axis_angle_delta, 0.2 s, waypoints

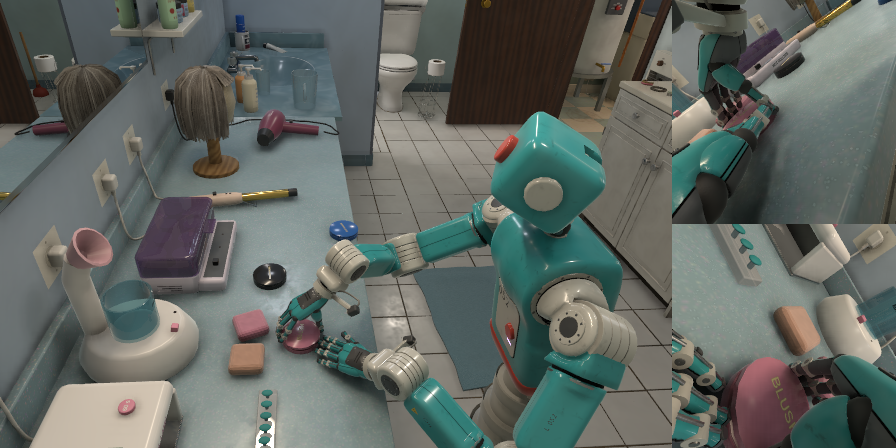R 451 -29 836, 4 4 -100, 95 30 5, 63, tips 7 -4 82, 12 74 80, 0 73 82, -11 69 80, -18 63 71. L 363 15 805, 1 -43 -90, -82 51 -25, 19, tips 37 -69 49, 17 -95 64, 6 -100 69, -11 -95 65, -26 -80 57. Camera 452 565 1483, -7 -83 -56, -100 7 3

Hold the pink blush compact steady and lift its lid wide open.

right position: -0.2 0.1 -0.3; rotation: 0.07 -0.98 0.17 3.0; gripper: 5.3; thumb: 0.3 1.2 0.2; index: 0.1 -1.6 0.5; middle: 0.3 -1.4 0.2; ring: 0.2 -0.6 0.1; little: 0.0 0.1 -0.1
left position: 0.1 0.3 -0.4; rotation: 0.94 -0.33 0.00 5.0; gripper: 2.0; thumb: 0.0 0.0 0.0; index: 0.0 0.0 0.0; middle: -0.9 -0.4 -0.6; ring: 0.0 0.0 0.1; little: 0.0 0.0 -0.1
